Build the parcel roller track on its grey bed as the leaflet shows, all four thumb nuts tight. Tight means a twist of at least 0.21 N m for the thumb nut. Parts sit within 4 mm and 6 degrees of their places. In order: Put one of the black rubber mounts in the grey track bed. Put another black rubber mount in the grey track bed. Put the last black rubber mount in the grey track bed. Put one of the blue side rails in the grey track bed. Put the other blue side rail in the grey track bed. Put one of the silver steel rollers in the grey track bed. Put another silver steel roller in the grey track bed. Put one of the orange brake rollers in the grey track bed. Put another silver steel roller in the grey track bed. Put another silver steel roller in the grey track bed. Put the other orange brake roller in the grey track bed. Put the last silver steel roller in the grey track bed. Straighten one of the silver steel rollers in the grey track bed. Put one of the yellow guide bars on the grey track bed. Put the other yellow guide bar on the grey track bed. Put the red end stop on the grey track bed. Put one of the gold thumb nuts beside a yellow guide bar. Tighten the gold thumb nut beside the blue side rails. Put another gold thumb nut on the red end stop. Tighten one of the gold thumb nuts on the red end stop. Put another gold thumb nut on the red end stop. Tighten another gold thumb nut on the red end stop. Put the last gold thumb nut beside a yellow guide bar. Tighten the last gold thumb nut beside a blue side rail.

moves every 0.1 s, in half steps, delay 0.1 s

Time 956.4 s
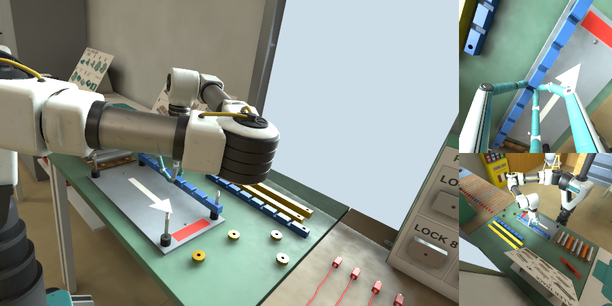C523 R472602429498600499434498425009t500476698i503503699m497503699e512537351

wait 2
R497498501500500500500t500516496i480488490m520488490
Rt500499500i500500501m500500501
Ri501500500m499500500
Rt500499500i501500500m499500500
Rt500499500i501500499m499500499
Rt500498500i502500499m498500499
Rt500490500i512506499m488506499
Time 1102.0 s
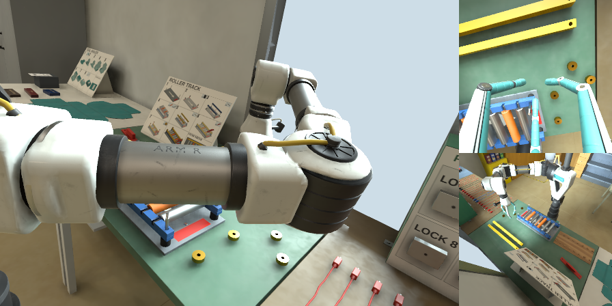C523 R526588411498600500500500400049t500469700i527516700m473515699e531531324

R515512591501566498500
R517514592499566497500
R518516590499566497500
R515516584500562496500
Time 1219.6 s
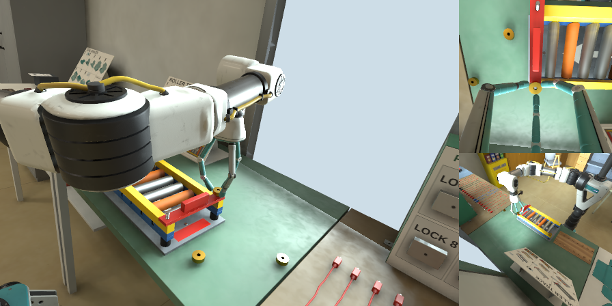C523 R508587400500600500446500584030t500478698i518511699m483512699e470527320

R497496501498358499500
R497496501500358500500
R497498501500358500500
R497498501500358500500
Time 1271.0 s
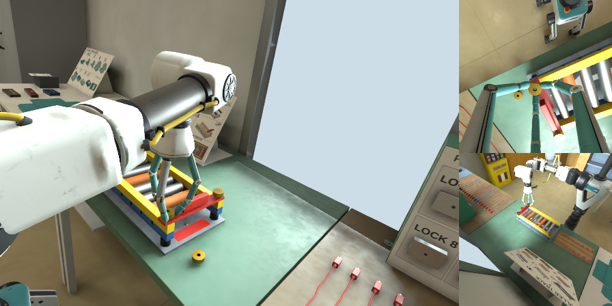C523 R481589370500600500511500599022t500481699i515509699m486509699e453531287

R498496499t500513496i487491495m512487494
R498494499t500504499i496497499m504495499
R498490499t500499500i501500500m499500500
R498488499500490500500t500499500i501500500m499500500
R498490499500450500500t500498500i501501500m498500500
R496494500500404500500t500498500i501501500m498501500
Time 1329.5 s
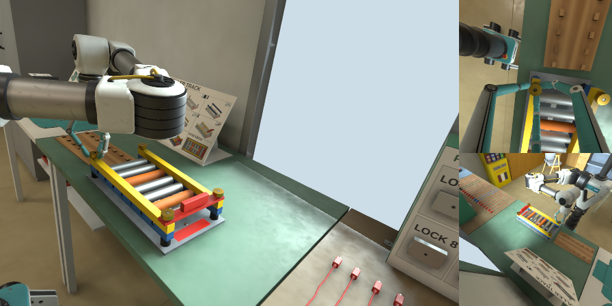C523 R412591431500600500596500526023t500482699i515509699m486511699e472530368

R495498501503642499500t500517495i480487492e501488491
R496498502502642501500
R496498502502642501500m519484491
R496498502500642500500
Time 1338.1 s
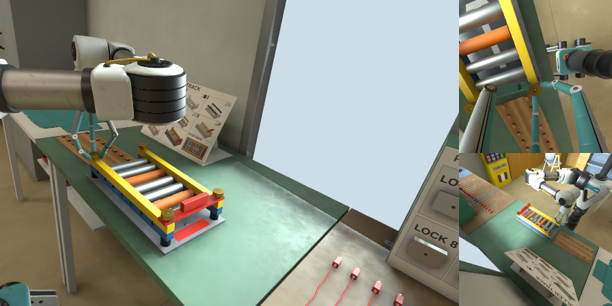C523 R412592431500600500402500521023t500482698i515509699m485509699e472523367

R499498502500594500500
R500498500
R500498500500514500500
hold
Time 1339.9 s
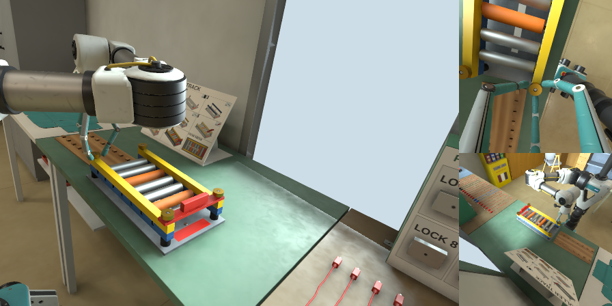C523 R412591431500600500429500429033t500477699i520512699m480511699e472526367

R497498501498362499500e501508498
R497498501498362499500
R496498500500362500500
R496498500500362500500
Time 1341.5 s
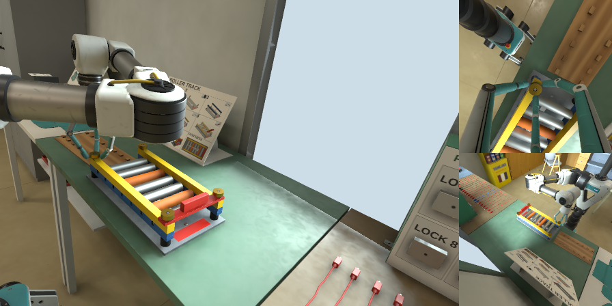C523 R412591431500600500550500587034t500476700i521512699m480512699e472532368

R497498501500370500500
R496500500500410500500
R497502501500454500500t500504500i498499500m502499500
Rt500506500i496498500m504497500
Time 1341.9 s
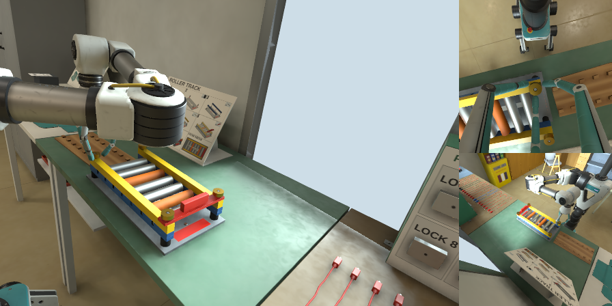C523 R412591431500600500483500599034t500476700i521512699m480512699e472534368

Rt500506500i496498500
R497500501t500506500i496498500m504498500
Rt500502499i499500500m501500500
Rt500510496i490494496m511494496
Rt500517493i479487491m521487491
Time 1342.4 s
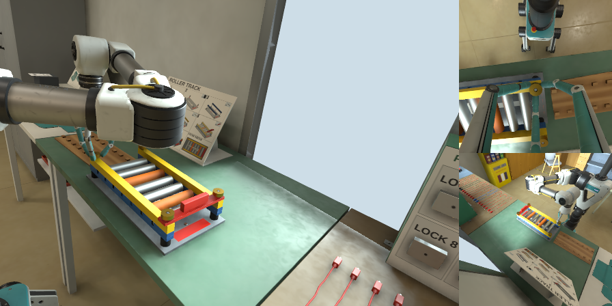C523 R412591431500600500480500598025t500482700i517510699m484510699e472534368

Rt500523491i472483487m527483487
Ri474484489
Rm525484489
hold
Ri475483489m525483489
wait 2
R497498501500548500500e502492492
R497498501500596500500
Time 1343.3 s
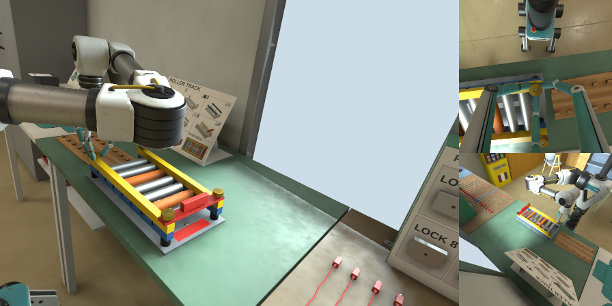C523 R412592431500600500487500599022t500483699i516510699m486510699e472534368

R497498501500628500500
R496498500500636500500
R496498500500638500500
R497498501500640500500m523482489
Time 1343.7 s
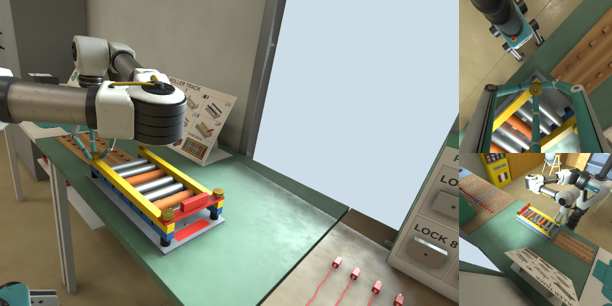C523 R412592431500600500563500578022t500483699i516509699m486510699e472533368

R497498501500640500500e501490491
R497498501501640498500
R497498501501640498500
R497498501501638498500
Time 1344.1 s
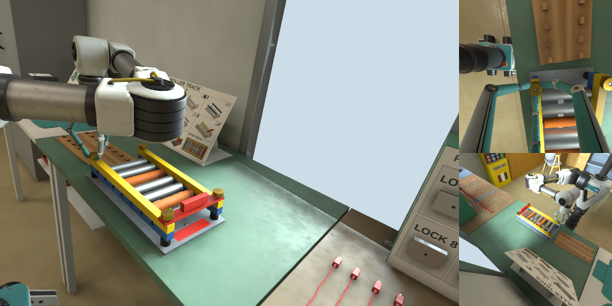C523 R412592431501600500600499503022t500483699i516509699m485509699e472531368

R497498501502638501500
R497498501502638501500e502488489
R497498501500640500500
R497498501500640500500
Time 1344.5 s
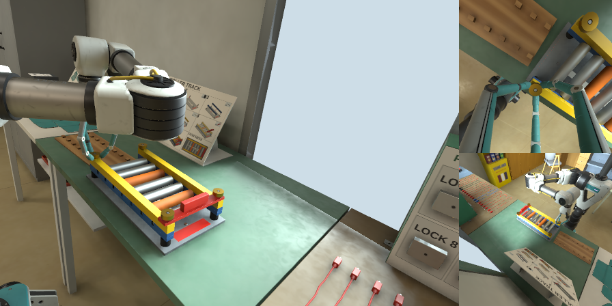C523 R412592431500600500568500426022t500483699i515509699m485509699e472529367

R497498501500640500500
R497498501501640498500m524481489
R497498501501638498500
R499498502500634500500
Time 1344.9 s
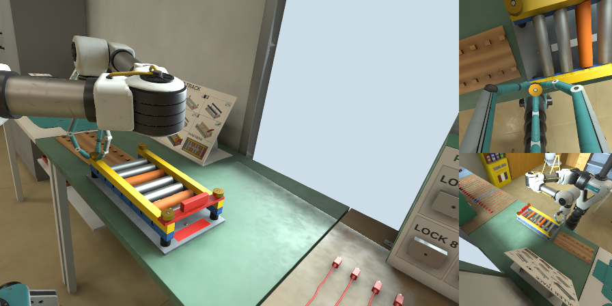C523 R412592431501600500488500401022t500483699i515509699m485509699e472528368

R499498502500610500500e503492490
R499498502500582500500
R497498501500562500500
R498498499500556500500
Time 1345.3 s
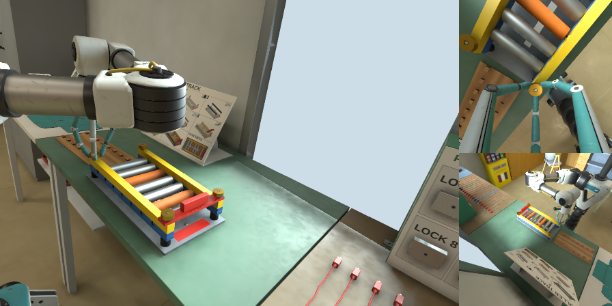C523 R412592431500600500436500423022t500483699i515509699m485509699e472527367

R498498499500554500500
R498498499500552500500
R498498499500552500500m523480488
R498498499501552498500
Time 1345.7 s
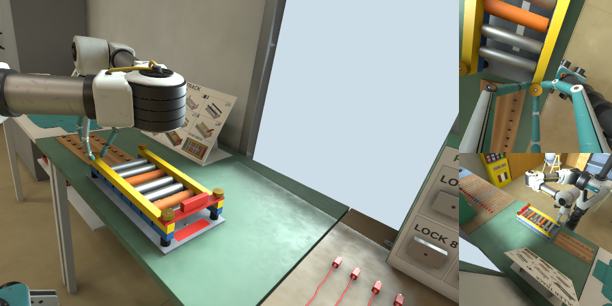C523 R412592431500600500414500448022t500483699i516509699m485510699e472527367

R498498499501554498500
R498498499500554500500
R498498499500554500500t500522493m522478489
R498498499498552499500i473486489e500490496
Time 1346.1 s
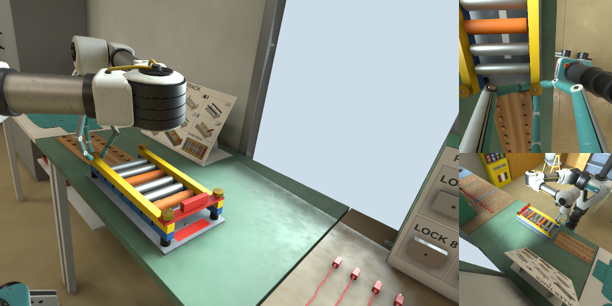C523 R412592431500600501402500479022t500483699i517508699m487511699e472526367

R498498499498542499500i472486488m520476488
R498498499500530500500
R499498497500522500500i471488488m519475488
R498498496500518500500i470489488m521482490
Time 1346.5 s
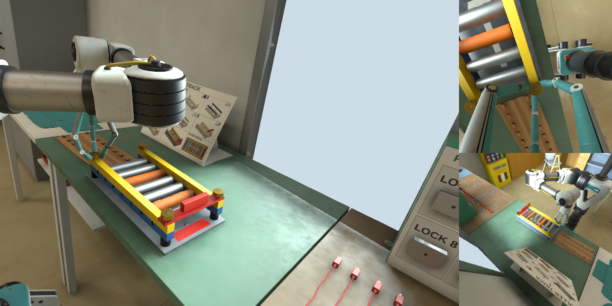C523 R412592432500600501400500500022t500484699i518507699m485503698e472525367

R495498497500518500500m523487491
R495498497500518500500
R495498497500518500500i469489488m523488491
R496498495498518499500
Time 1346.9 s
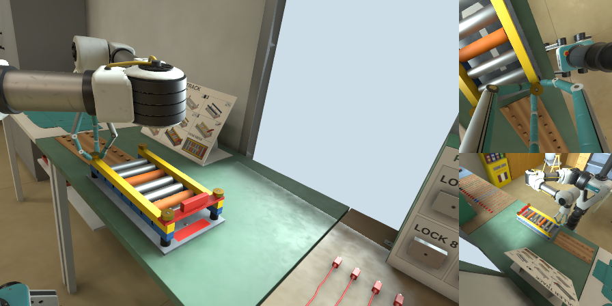C523 R412592432501600501401500511021t500484699i519507699m485505698e472524367

R496498495497518501500
R493498496499518502500t501519493i467491488m523486490
R493498496500518500500
R493498496500518500500
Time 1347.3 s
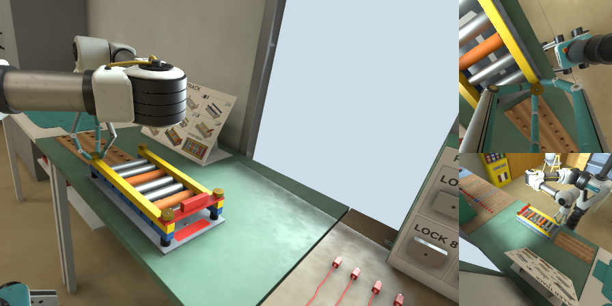C523 R413592432500600501402500522022t500485699i520506699m486507698e472524366

R493498496498518499500t501519493i466492487
R493498496498518499500
R493498496500518500500t501519493i465494487
R493498496500518500500
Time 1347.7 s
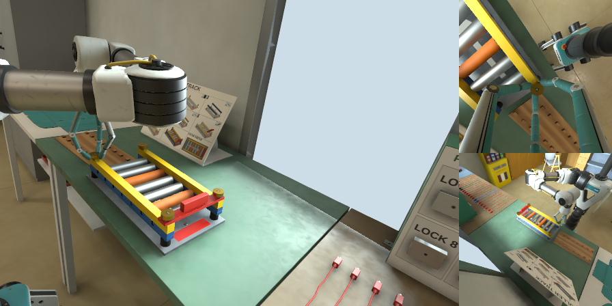C523 R413592432501600500405501532022t500485699i520506699m486507698e472524367

R493498496499518502500
R492498498499518502500t501519494i464495487
R490498497499518502500
R490498497500518500500t501519494i463497487
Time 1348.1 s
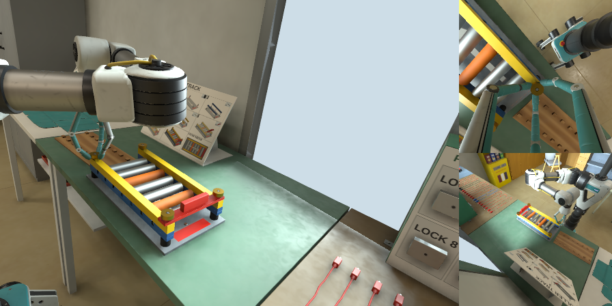C523 R413592432500600500409500542022t500485699i520506699m487508698e472524366

R490498497500518500500t501519493
R496498500500500500500t501519493i462498486
Rt501519493
Rt501518493
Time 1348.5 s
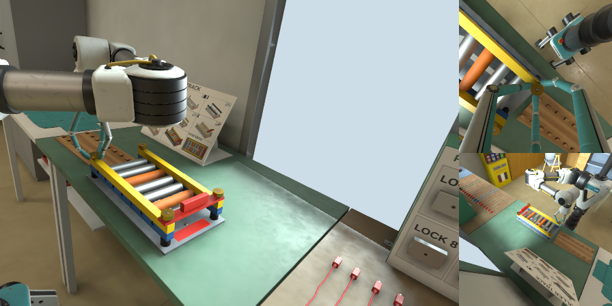C523 R413592432500600501411500545022t500485698i520507699m487508698e472524366

Rt501517494i461498486
Rt501517494
Rt501516495i463495487m521484490
Rt501508498i483496495m511492496
R495496501t500500499i500499500m500500501
Rt500499500i501501500m499501500
Rt500499500i500502500m498501500
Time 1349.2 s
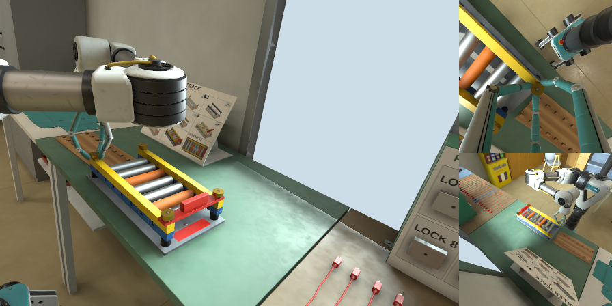C523 R413592432500600501410500544024t500484699i522506699m486509699e472524366

Rt500499500i500503500m498501500
R496498500t500498500i502502500m497501500
Ri502502500
Rt500498500i501500500
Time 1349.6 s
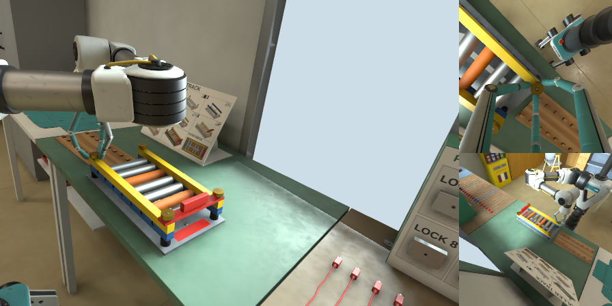C523 R413591432500600501410500545030t500481699i523510700m483510699e472524366

Ri499499500
Ri498499500m499501500
Rt500498500i498501500m498501500
R498496499t500498500i498502500
R497494501t500498500m498501500
R497492501t500498501i499501500
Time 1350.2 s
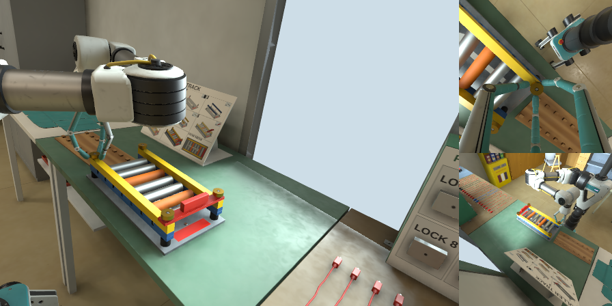C523 R413591432500600501410500545033t500478699i522511700m481512699e472524366

R497488501
R497486501
R496488500
R496492500
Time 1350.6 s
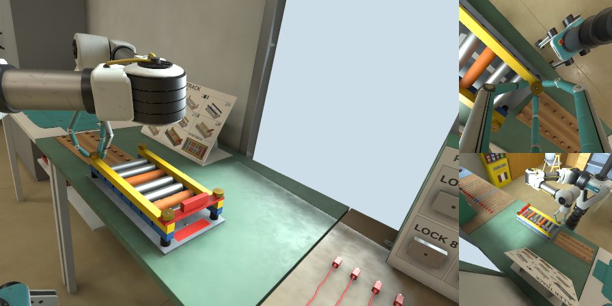C523 R413590432500600501410500545035t500476700i521511700m480512699e472523366

hold
hold
R497494501
R497476501
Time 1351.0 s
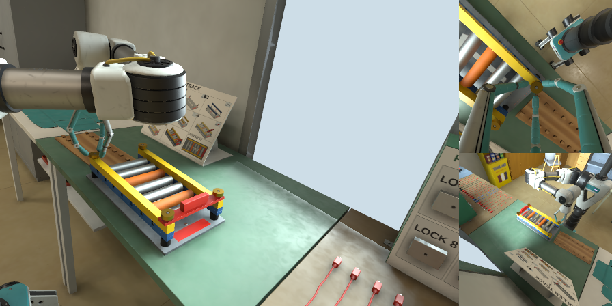C523 R413589432500600501410500545035t500476700i521511700m480512699e472523366

R498454499t500498500i502502500m498501501
R507432497t500492500i507505500m493504501
R519418492t500487500i511507500m488507500
R535402488t500484500i514508500m485508500
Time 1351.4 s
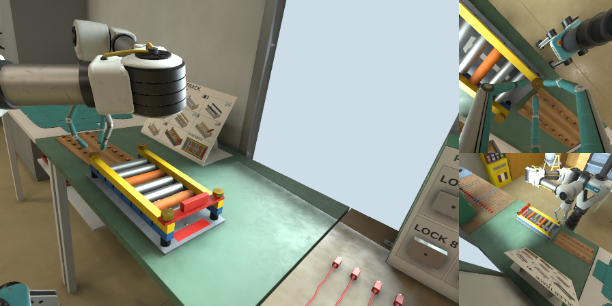C523 R414579431500600501410500544051t500468700i527516700m473516700e472518365

R547394484t500486500i513507500m487507500e499438448
R550394483e491430441
R545402483e487426441
R535418488e489446452
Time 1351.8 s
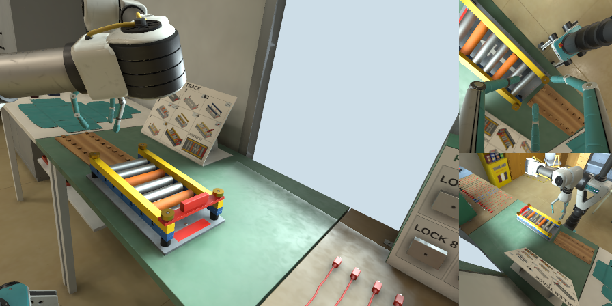C523 R423561428500600501410500544079t500454700i540523700m461523700e470506355

R524440491
R514468497
hold
hold
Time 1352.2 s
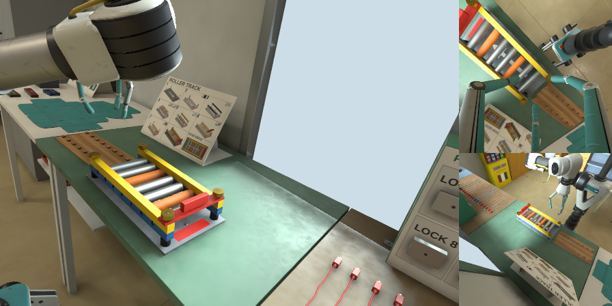C523 R427553427500600501410500545079t500454700i540523700m460523700e469502352

hold
hold
hold
hold
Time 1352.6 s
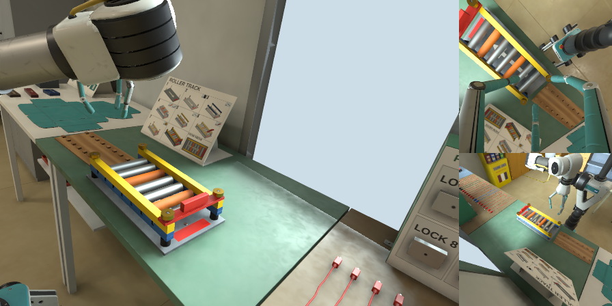C523 R427553427500600501410500545079t500454700i540523700m460523700e469502352

hold
hold
hold
hold
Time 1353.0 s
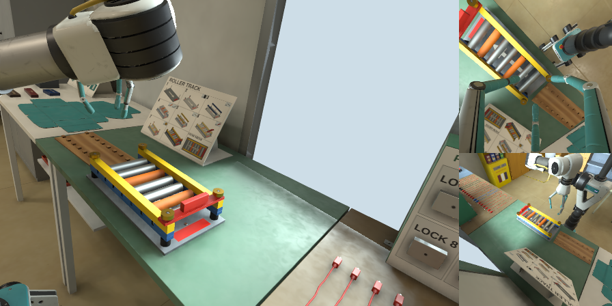C523 R427553427500600501410500545079t500454700i540523700m460523700e469502352

done
